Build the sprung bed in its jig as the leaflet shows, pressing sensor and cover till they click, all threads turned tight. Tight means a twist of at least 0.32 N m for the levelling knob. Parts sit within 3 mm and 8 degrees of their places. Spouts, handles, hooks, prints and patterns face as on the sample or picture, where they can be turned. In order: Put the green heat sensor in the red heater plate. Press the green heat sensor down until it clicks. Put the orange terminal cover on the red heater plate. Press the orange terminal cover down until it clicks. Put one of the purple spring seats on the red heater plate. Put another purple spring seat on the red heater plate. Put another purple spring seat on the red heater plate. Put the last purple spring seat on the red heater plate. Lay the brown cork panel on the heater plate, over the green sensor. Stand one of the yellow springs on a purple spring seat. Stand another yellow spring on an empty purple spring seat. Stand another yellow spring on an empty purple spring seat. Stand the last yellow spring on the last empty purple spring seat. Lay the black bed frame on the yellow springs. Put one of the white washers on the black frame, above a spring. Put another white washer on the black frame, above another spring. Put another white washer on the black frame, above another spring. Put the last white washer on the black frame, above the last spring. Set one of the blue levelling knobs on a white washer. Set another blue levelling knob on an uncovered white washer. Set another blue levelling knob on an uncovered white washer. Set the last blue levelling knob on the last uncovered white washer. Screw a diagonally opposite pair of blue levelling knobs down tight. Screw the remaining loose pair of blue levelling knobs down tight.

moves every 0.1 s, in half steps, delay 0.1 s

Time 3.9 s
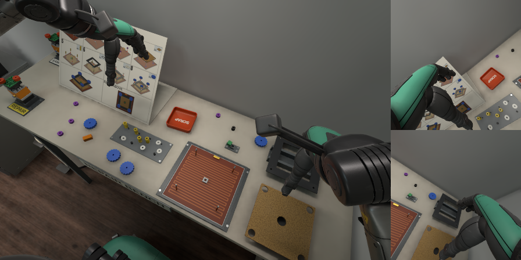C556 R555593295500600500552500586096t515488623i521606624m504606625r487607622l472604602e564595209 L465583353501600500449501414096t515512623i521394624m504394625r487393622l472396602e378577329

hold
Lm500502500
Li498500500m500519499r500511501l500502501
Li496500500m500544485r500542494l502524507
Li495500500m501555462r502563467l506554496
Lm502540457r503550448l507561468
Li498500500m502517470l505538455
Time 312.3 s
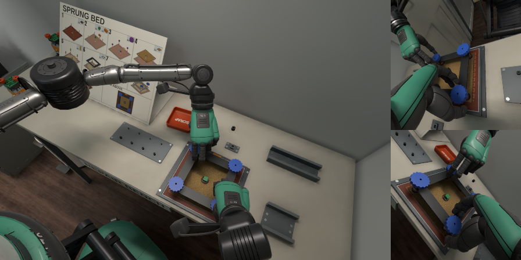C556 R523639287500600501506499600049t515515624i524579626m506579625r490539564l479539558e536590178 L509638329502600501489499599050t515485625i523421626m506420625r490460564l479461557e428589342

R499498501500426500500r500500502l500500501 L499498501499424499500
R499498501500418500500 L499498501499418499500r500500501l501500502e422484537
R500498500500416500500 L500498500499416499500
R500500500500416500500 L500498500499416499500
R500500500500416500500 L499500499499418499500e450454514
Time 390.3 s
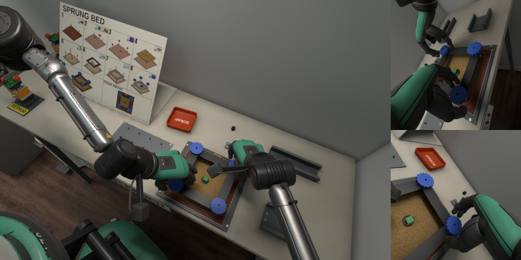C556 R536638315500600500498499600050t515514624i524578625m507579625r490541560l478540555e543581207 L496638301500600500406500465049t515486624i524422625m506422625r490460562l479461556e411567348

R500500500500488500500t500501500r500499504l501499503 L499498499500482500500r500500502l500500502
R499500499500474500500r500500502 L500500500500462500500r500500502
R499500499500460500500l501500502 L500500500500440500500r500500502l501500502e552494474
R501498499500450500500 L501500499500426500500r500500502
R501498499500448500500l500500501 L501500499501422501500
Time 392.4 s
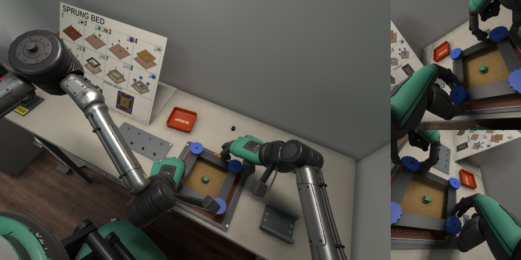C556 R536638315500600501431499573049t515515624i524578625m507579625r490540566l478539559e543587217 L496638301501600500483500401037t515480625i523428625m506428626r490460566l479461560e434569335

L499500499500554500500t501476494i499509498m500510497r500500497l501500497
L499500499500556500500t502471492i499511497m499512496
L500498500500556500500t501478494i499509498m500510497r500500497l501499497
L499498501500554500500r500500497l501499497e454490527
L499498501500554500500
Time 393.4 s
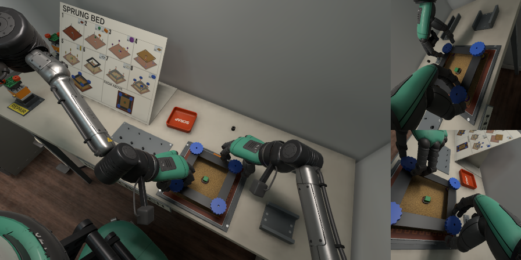C556 R536638315500600501431499573049t515515624i524578625m507579625r490540566l478539559e543587217 L496638300500600500408500462034t517478624i523429625m506429625r490460559l479460553e413567348

L500498500500556500500t500471491i498513497m500513496r499499499
L500498500500556500500t500469490m500513495l500499499e473498509
Re500494500 L501500501499556501500i499514496r500499499
L501498501499556501500t499470490r500499499
L501498501500554500500
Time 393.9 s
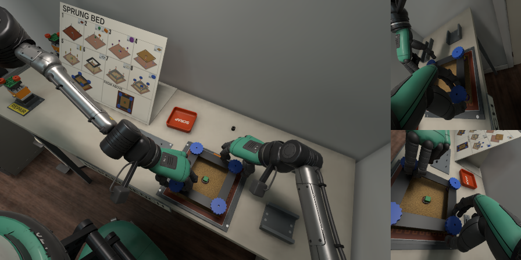C556 R536639315500600500431500573049t515515624i524578625m507579625r490540566l478539559e543587217 L495638301500600500401500512034t517478624i523430625m506429625r490458557l478459551e404567351

L500500500499556499500
L501498501499556499500
L501498501499556501500
L501498499499556501500
L501498499500558500500
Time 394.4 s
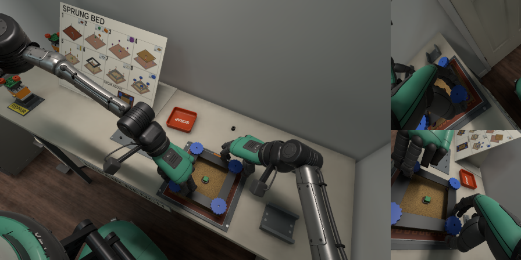C556 R536638315500600501431499573049t515515624i524578625m507579625r490540566l478539559e543586217 L496638301501600500418500558034t519478624i524429625m506429625r490458556l478458551e403573352

L501498499500554500500t495470490r500499500
L500498497499536501500
hold
hold
L499498499500502500500
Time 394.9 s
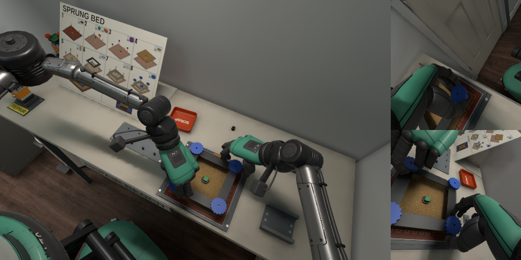C556 R536638315500600501431499573049t515515624i524578625m507579625r490540566l478539559e543586217 L496638301501600500443500582034t519478624i524428625m506430625r490457556l478458551e407581352

Lt493470490m500512496
Lt495478493i499512497m500509497
Lt498492498i500504499m500503499
Lt500501500i500499500m500499500
Lt500501500i500499500
Lt499501500i500498500m500498500
Lt499501500i500498500m500498500
Lt499506500i500495500m500494500r500501501l500501501
Lt497506500m500493500r500500503
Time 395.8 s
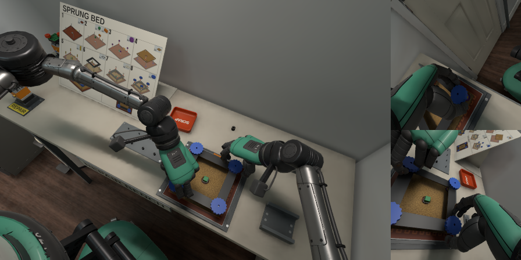C556 R536638315500600501431499573049t515515624i524578625m507579625r490540566l478539559e543586217 L496638301501600500444500583040t520481624i524426625m506427625r490457556l478458551e407581352

Lt496504500m500496500r500502506l501502505
Lt497501500m500498500r500501503l501501504
L499500499500498500500t498499500r500503504l501502504
L499500499500488500500r500502503l500500504e491488503
L500500500500474500500r500501503
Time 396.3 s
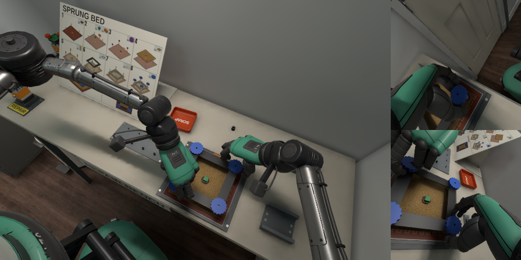C556 R536638315500600501431499573049t515515624i524578625m507579625r490540566l478539559e543586217 L496638301500600500444500583050t516486624i524422625m506421625r490459562l479461556e407581352

L500498500500450500500r500500502l500500502
L500498500501428499500l500500501e480440496
L499498499501422499500r500499502
Re500498500 L497498497500426500500e496450490
Re500496500 L499498499499426501500e506482495
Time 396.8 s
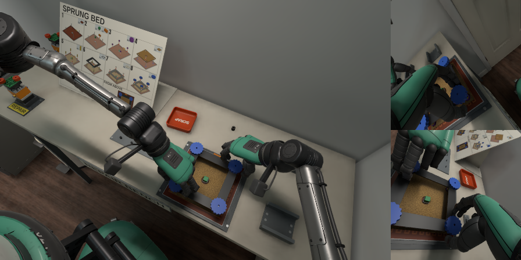C556 R536638315500600500431499573049t515515624i524578625m507579625r490540566l478539559e543586217 L496638301501600501412500547049t515485624i524422625m506421625r490460565l478461559e403570352

L500500500500418500500
L501500501501422499500
L503496500501440499500
L501498499500462500500
L500500497500482500500
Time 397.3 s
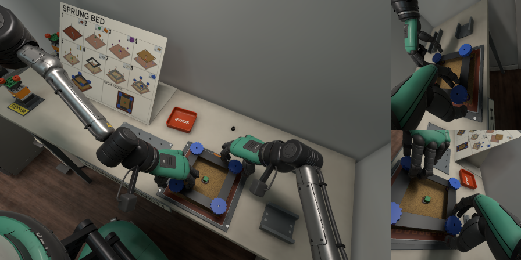C556 R536638315500600500431499573049t515515624i524578625m507579625r490540566l478539559e543586217 L496638301501600500401501484049t515485624i524422625m506421625r490459566l478461559e407567350

L500500500
hold
hold
Lt500495500i500505500m500504500
L499500499
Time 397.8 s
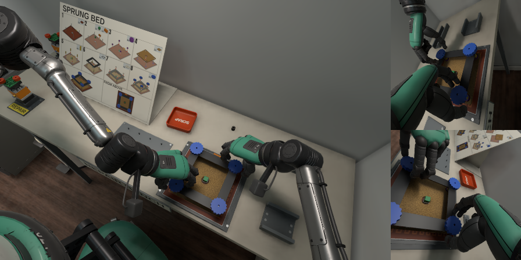C556 R536638315500600501431499573049t515515624i524578625m507579625r490540566l478539559e543586217 L496638301501600500403501476049t515485624i524422625m506421625r490459566l478461559e409567349

Lt500495500i500505500m500504500
Lt500496500i500504500m500504500
Lt500499500i500504500m500504500
Lt500501499i500501500m500504500
Lt500499500m500499500
